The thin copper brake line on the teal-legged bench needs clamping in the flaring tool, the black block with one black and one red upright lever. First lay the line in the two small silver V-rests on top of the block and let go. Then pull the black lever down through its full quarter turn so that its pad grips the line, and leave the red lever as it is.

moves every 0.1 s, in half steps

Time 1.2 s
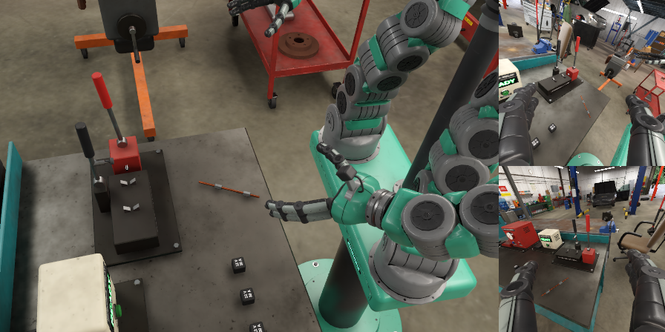C549 R507650504424527441440505580126t500425646i512574647m488574647e603599511 L527650377431534564560477577126t500575645i512426647m488426647e618595367

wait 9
L498500502t500499500i500501500m500501500
L489500509494496499500t500494500i500506500m500506500
L478500518490494497500t500488500i500512500m500512500
L467500529485492493500t500489500i500511500m500511500e485488556
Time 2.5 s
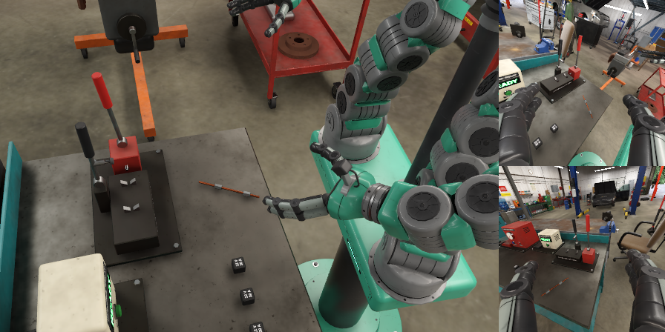C549 R507650504424527441440505580126t500425646i512574647m488574647e603599511 L525650379430537561558480579118t500568646i512433647m488433647e617594371

L459504534481490492500t500491500i500511500m500511500e476484570
L461508534481488492500t500493500i500511500m500511500
L467510535483490494500t500495500i500511500m500511500
L469512531485490493500t500494500i500511500m500511500
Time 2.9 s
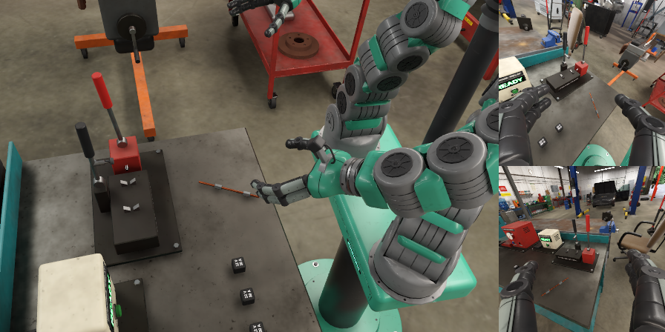C549 R507650504424527441440505580126t500425646i512574647m488574647e603599511 L517652385429548551552487584094t500558646i512447647m488447647e614592383

L471512531487490493500t500493500i500511497m500511497
L471512531487490493500t500492499i500511492m500511492
L473518533487492493500t500492500i500512487m500512487
L475522534487492493500t500492497i500512487m500512487
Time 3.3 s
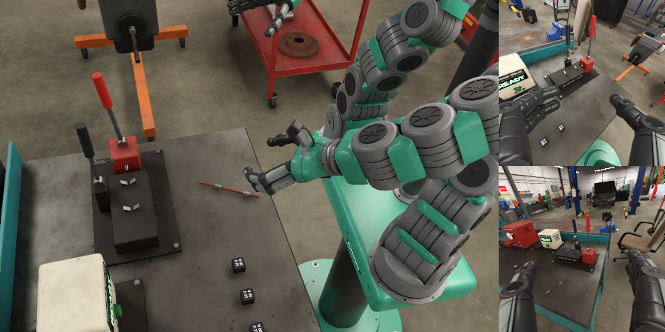C549 R507650504424527441440505580126t500425646i512574647m488574647e603599511 L511655392430556543547492588069t500549646i512463639m488463639e612591389

L477524532489492493500t500491494i500511492m500511492
L477524534489492491500t500491490i500510496m500510496
L477526534489492491500t500489487i500509499m500509499
L478534540489492489500t500489490
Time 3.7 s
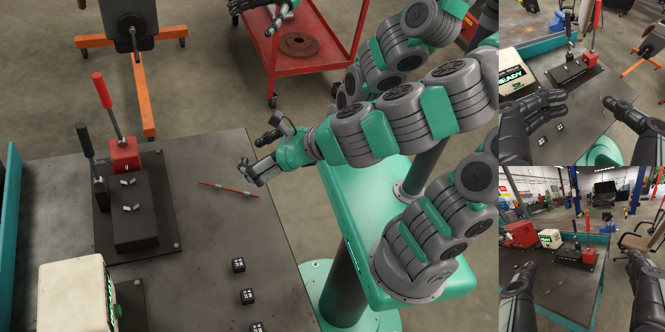C549 R507650504424527441440505580126t500425646i512574647m488574647e603599511 L506660399431564535542496591043t500536635i512476631m488476631e609592395

L478542540489492489500t500491494i500505500m500505500
L476544542489492487500t500494498i500504500m500504500
L477558552488492483500t500495500e458528572
L477572560488492479500t500495500e448538585
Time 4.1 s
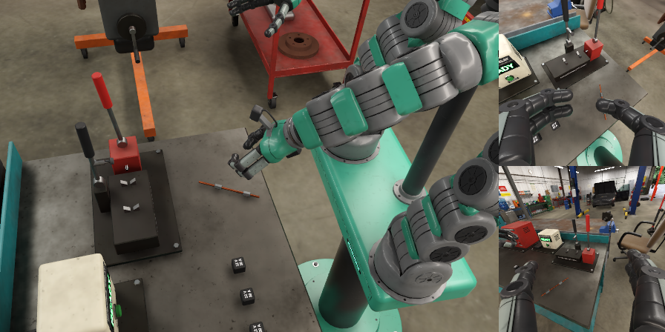C549 R507650504424527441440505580126t500425646i512574647m488574647e603599511 L501670408437573526537499593028t500526629i512481631m488481631e601596407

L480584562490492475500t500497500e442542586
L482592564491494473500t500496499i500503499m500503499e432540573
L488594561491496471500t500497500i500500499m500500499e430540569
L491596557491496469500t500498499i500501499m500501499e426546569
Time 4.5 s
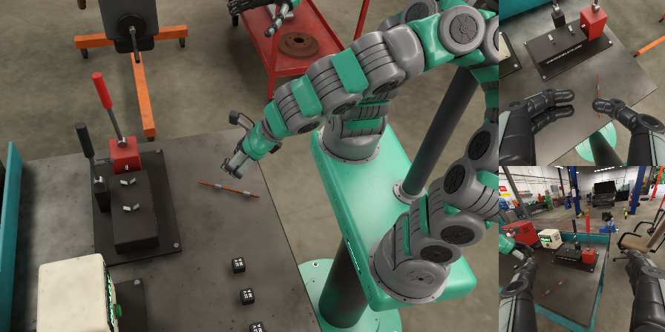C549 R507650504424527441440505580126t500425646i512574647m488574647e603599511 L497689421451586517532500595022t500522629i512483630m488483630e588605424

L495596553491496467500t500498500i500498500m500498500e419538554
L496598549491496465500i500499501m500499501e412534544
L498592544493498465500e412540544
L501584536493498465500e418548542
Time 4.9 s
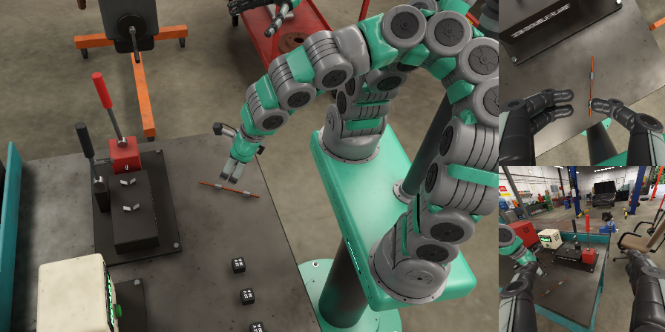C549 R507650504424527441440505580126t500425646i512574647m488574647e603599511 L497710431474596508529500596021t500520629i512481631m488481631e571615436

L503572528493498467500
L502560520491500471500
L503546516494500476500
L503536510496500480500
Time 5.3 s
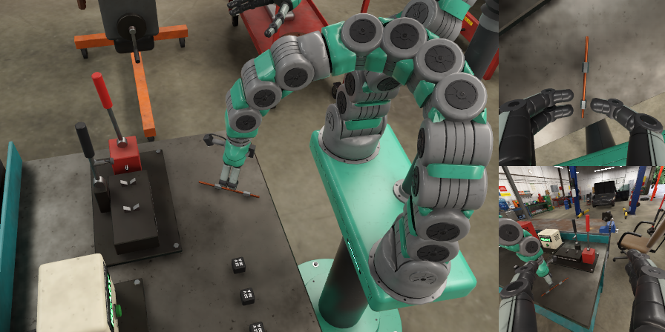C549 R507650504424527441440505580126t500425646i512574647m488574647e603599511 L498723437494600500528501596021t500520629i512481631m488481631e558624443

L502522504499500488500e463504495
hold
hold
hold
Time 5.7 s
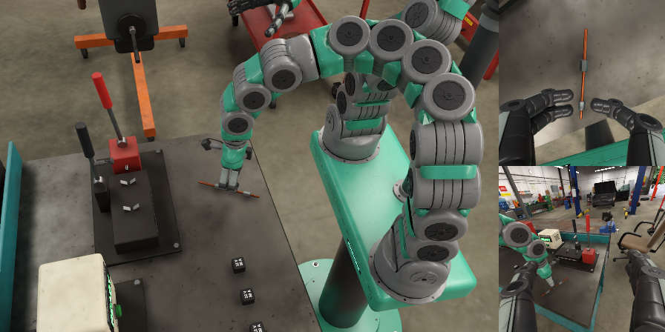C549 R507650504424527441440505580126t500425646i512574647m488574647e603599511 L499726437499600500528500596021t500520629i512481631m488481631e554625443

L500512500
L502524502
L504536502
L504542502
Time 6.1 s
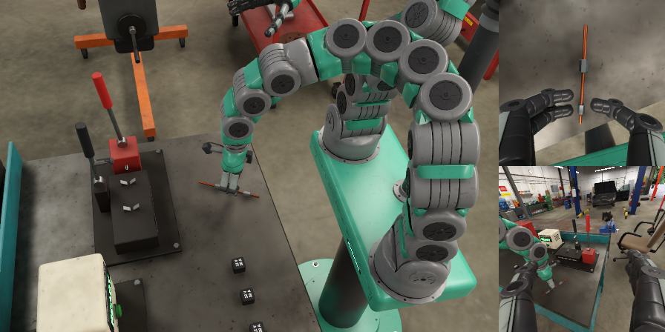C549 R507650504424527441440505580126t500425646i512574647m488574647e603599511 L499731437500600500528500596021t500520629i512481631m488481631e552627443

L502542500500500500500
L500536498
L500526500
L500514500
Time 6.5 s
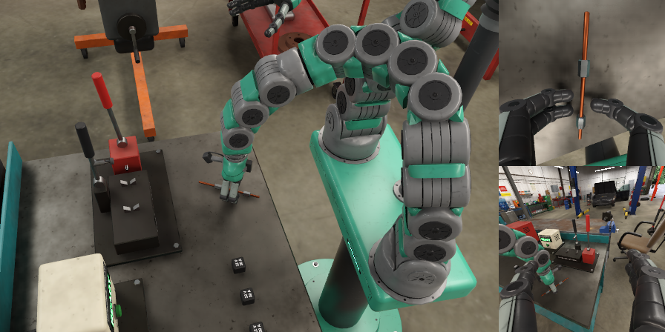C549 R507650504424527441440505580126t500425646i512574647m488574647e603599511 L499738437500600500528500596021t500520629i512481631m488481631e549630444

L500506500
hold
hold
Lt500495500i500505500m500505500
hold
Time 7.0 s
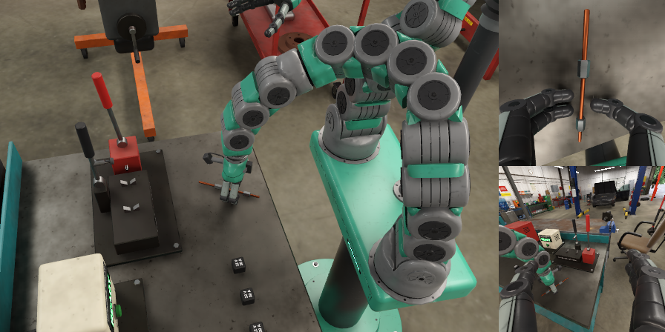C549 R507650504424527441440505580126t500425646i512574647m488574647e603599511 L499739437500600500528500596019t500519629i512483630m488483630e549631444

Li500505500
Lt500497500i500505500m500504500
Lm500504501
Lt500497501i500504501m500504501
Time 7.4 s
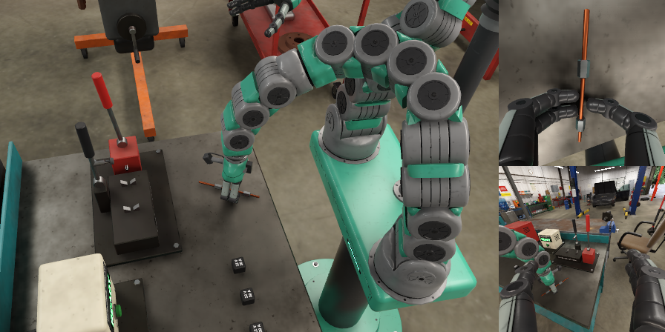C549 R507650504424527441440505580126t500425646i512574647m488574647e603599511 L499739437500600500528500596008t500514629i512489630m488488630e549631444

Lt500497501i500504501m500504501
Lt500496500i500505500m500505500
Lt500496500i500505500m500505500
Lt500499499i500501499m500501499
Lt500496496i500503497m500503497
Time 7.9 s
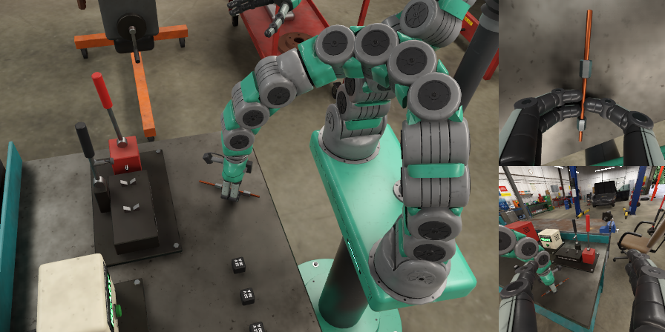C549 R507650504424527441440505580126t500425646i512574647m488574647e603599511 L499739437500600500528500596001t500511630i512493631m488492631e549630444

Lt500492494i500506496m500506496
Li500507496
Lt500492496m500507497
hold
Li500507497
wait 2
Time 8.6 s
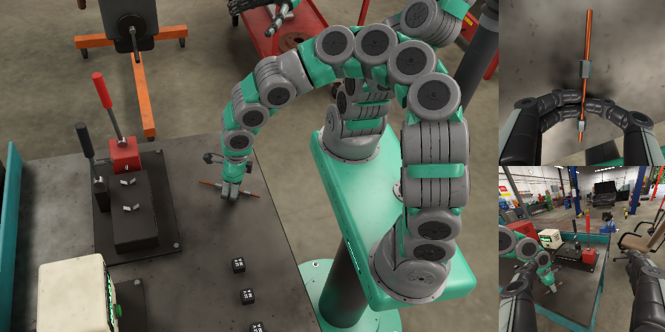C549 R507650504424527441440505580126t500425646i512574647m488574647e603599511 L499739437500600500528500596000t500510628i512493630m488493630e549630444

Le491492495
Le487486489
Le487484489
L502500500e489486489
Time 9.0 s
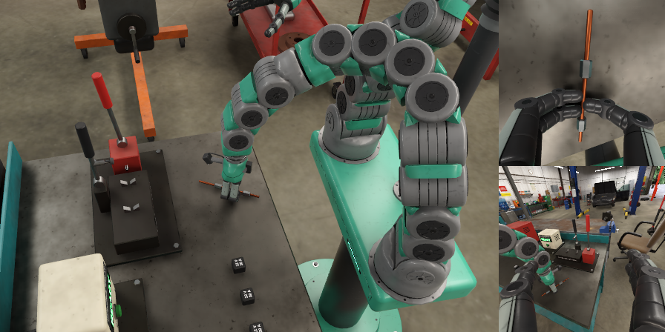C549 R507650504424527441440505580126t500425646i512574647m488574647e603599511 L499739437500600500528500596000t500510628i512493630m488493630e548628442

L500492500500498500500e497488494
L498482500500496504500e510488497
L494472499501490510500
L492466497501482514500
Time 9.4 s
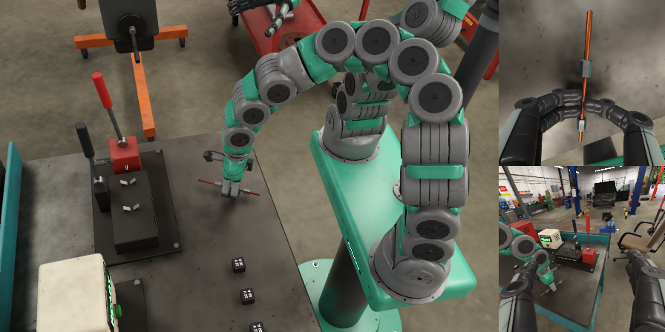C549 R507650504424527441440505580126t500425646i512574647m488574647e603599511 L499736437497600501524500597000t500509629i512494630m488494630e549625441

L488462497502474520500
L486462495504468524500
L485462493506462526500
L481462492509458529500
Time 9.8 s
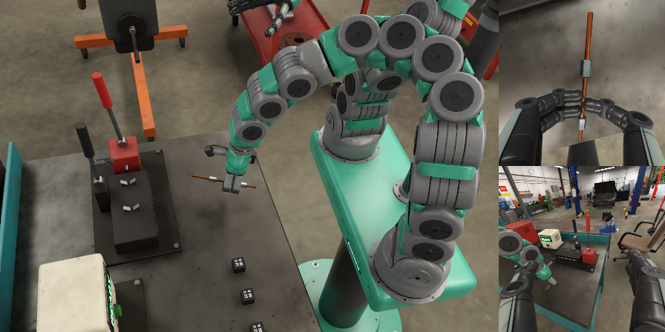C549 R507650504424527441440505580126t500425646i512574647m488574647e603599511 L496728436481598501502499600000t500510629i512494630m488494630e560622441

L477464494511456531500
L477468494515454531500
L475470490517452531500
L473472490519452530500
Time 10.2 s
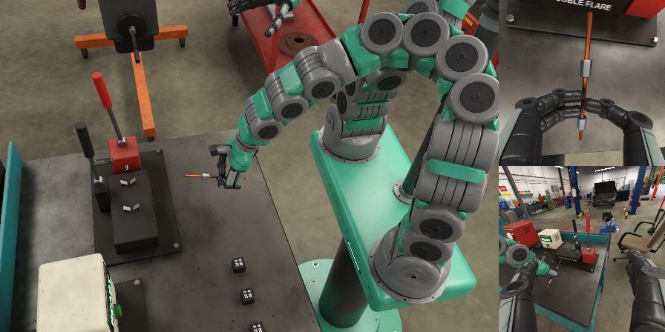C549 R507650504424527441440505580126t500425646i512574647m488574647e603599511 L490720434459591502471485594000t500510629i512494630m488494630e570620441

L473474492523452528500
L473476490524452526500
L471478491526454526500
L469480493528454523500
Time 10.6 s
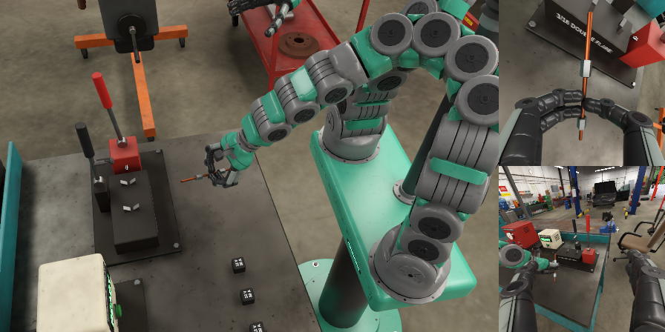C549 R507650504424527441440505580126t500425646i512574647m488574647e603599511 L484715432442582501446461575000t500510629i512494630m488494630e573620439

L467482491528454521500
L465484489530454519500
L465488489532456517500
L463490487532458515500
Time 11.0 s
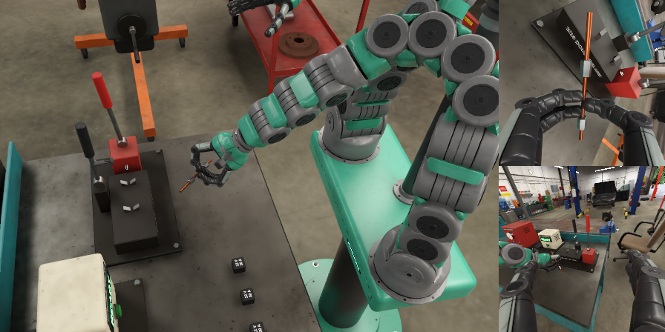C549 R507650504424527441440505580126t500425646i512574647m488574647e603599511 L476711430432574497433440543000t500510629i512494630m488494630e571619438

L469494489527466510500
L471494495521474508500e459480470
L475496494516478504500t500491495i500507496e454474460
L475498492516476503500e457480466
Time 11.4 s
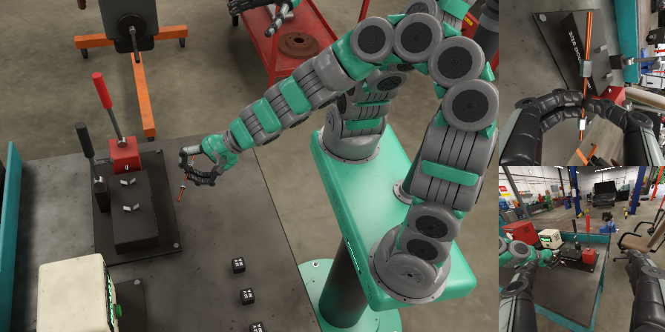C549 R507650504424527441440505580126t500425646i512574647m488574647e603599511 L470710428429570495430431520000t500510629i512494630m488494630e562615432

L463496489520472502500e442482459
L449498489524466500500e425484445
L442500485522466496500e414488436
L442502483515472491500e414496434
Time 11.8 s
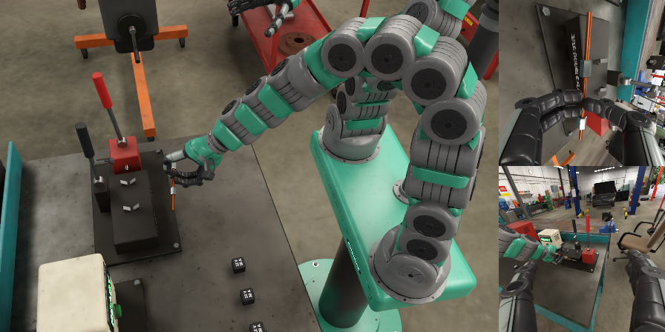C549 R507649504424527441440505580126t500425646i512574647m488574647e603599511 L461710425433573490427432491000t500509630i512494630m488494630e546611418

L444502485509480487500
L451504487505484486500
L461502490501490488500
L471502491497496490500
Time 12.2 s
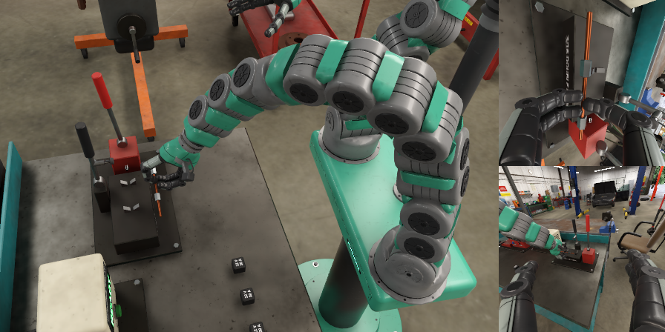C549 R507650504424527441440505580126t500425646i512574647m488574647e603599511 L451712421443581486422441478000t500509630i512494630m488494630e530613404

L484502496
L494500501498500500500
hold
hold
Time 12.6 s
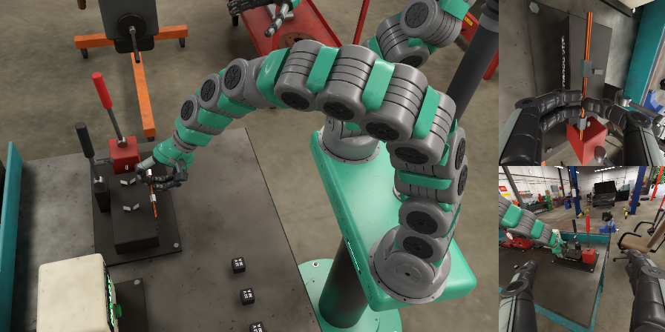C549 R507650504424527441440505580126t500425646i512574647m488574647e603599511 L449712421445582485421443479000t500509630i512494630m488494630e527614403

hold
hold
L490502497502500498500
L479504494503500494500
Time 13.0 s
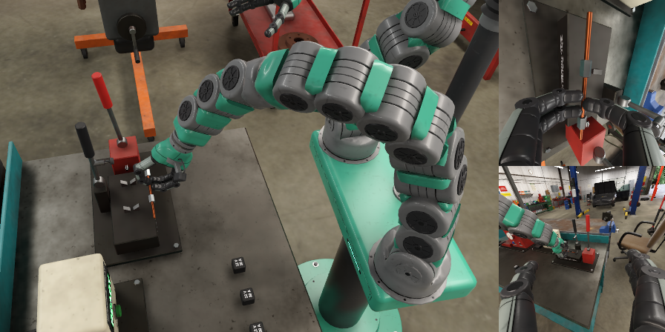C549 R507650504424527441440505580126t500425646i512574647m488574647e603599511 L448712420446583486420444478000t500509630i512494630m488494630e526615402

L471506491503498488500
L469510491504498484500
L465512489504500482500
L465514489504500480500
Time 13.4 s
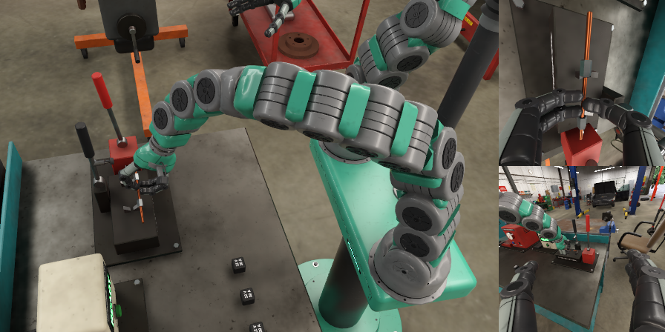C549 R507650504424527441440505580126t500425646i512574647m488574647e603599511 L441714418458590489413456476000t500509630i512494630m488494630e518620396

L471516489504500480500
L479518492504500480500
L488516497504500482500
L494516501503500486500t500491493
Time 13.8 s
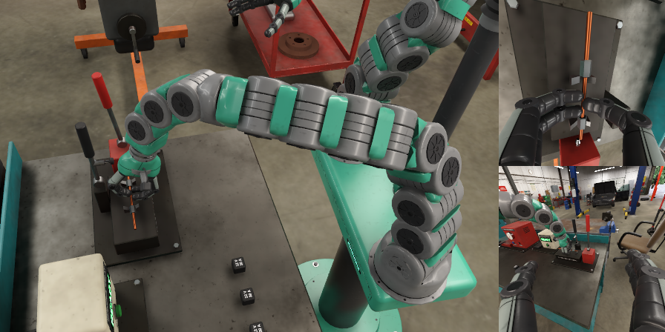C549 R507650504424527441440505580126t500425646i512574647m488574647e603599511 L437718417472596493408471474000t500509630i512494630m488494630e511627397

L496520502503500488500
L498520500501500490500
L500520500499500494500
L500514500500498498500
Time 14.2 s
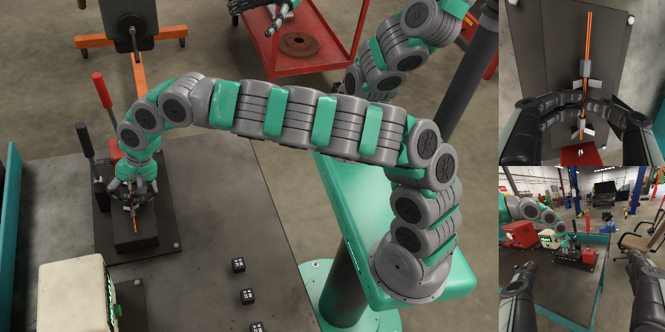C549 R507650504424527441440505580126t500425646i512574647m488574647e603599511 L437723417478597494406477474000t500509630i512494630m488494630e507631400

hold
hold
Lt500493495i500505498m500505498
L500500500t500498498i500502499m500502499
L500498500t500501500i500499500m500499500
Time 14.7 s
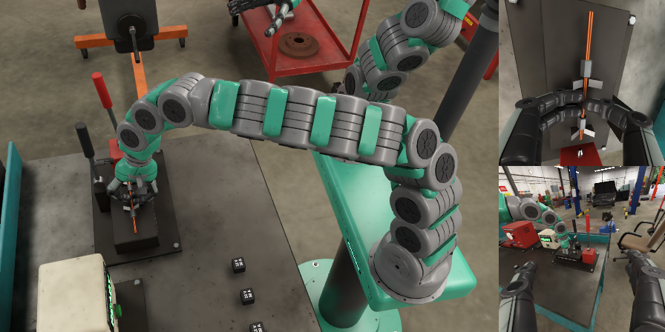C549 R507650504424527441440505580126t500425646i512574647m488574647e603599511 L437723417478597494406477474000t500510629i512494630m488494630e507632400

L500496500t500501500i500498500m500498500
L500494500t500502500i500497500m500497500
L500490500t500503500i500497500m500497500
L502484500499500506500t500506500i500493500m500494500
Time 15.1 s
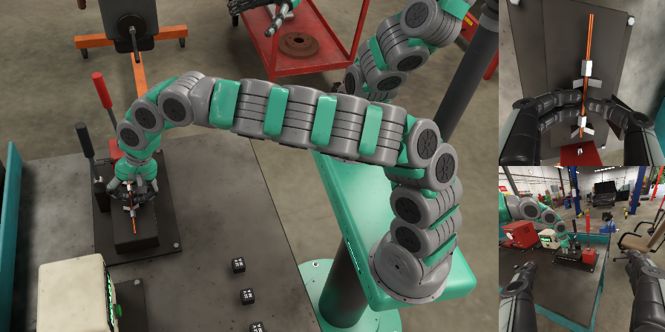C549 R507650504424527441440505580126t500425646i512574647m488574647e603599511 L437721417478597494406477474003t500512630i512492630m488491630e507631400

L508478501497500512500t500510500i500488501m500489501
L523470506494500521500t500514501i500484501m500484501e539470468
L537462511490502527500t500516500i500483500m500483500e553470463
L546444522491502533500i500487500m500487500e563462468
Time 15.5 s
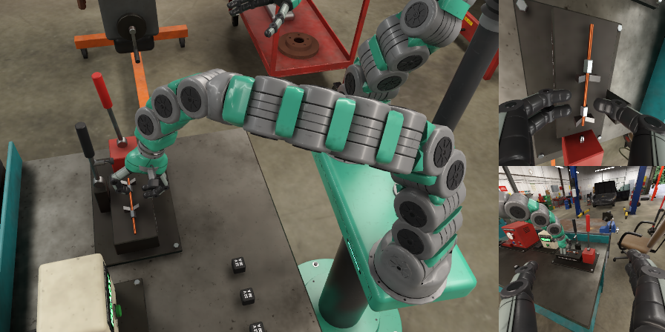C549 R507650504424527441440505580126t500425646i512574647m488574647e603599511 L441715418464593489411462475033t500527630i512476631m488476631e515625394

L549430528493502533500
L530414525495502529500t500502500
L508400523494500523500
L486392521495500514500
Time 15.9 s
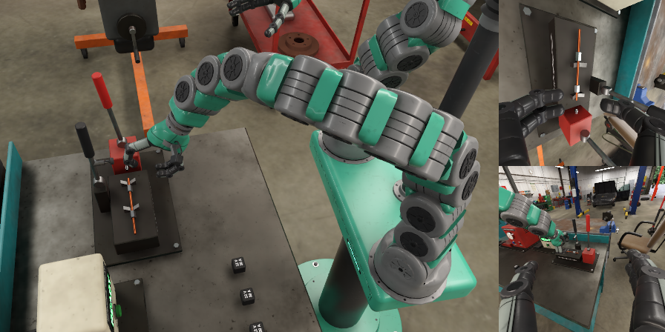C549 R507650504424527441440505580126t500425646i512574647m488574647e603599511 L447697423444581485422442478047t500533630i512469631m488469631e528614395

L471396517497500510500
L459396508497500508500
L450402505497500506500
L437414496499500506500
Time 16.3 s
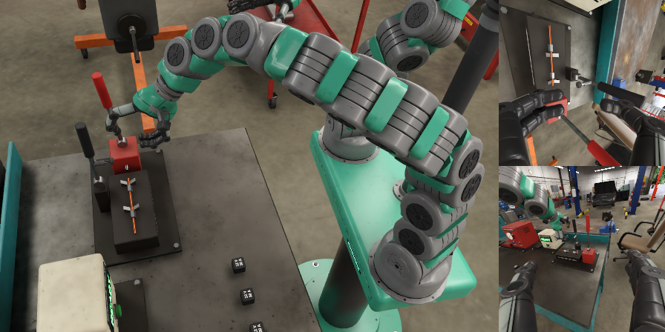C549 R507650504424527441440505580126t500425646i512574647m488574647e603599511 L440677425440578484425438480047t500533630i512469631m488469631e530607399

L429430489
L424456483
L426480483
L440508485
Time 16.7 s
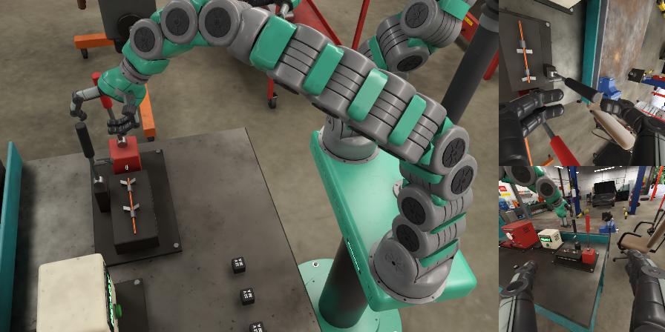C549 R507650504424527441440505580126t500425646i512574647m488574647e603599511 L424665422439578484425437479047t500533630i512469631m488469631e523609406

L457524490
L475530494
L488526497
L496516498
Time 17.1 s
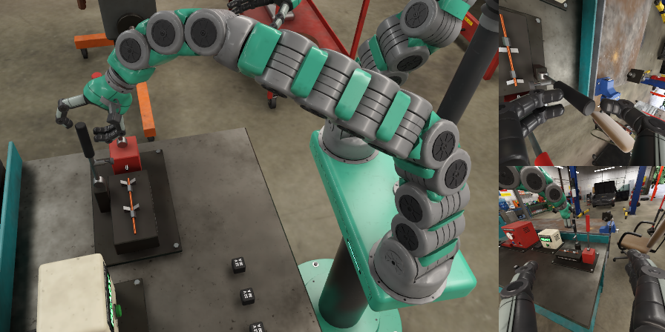C549 R507650504424527441440505580126t500425646i512574647m488574647e603599511 L418669421438577484426436480047t500533630i512469631m488469631e519613408

hold
hold
hold
L500506500t500496500i500505500m500505500
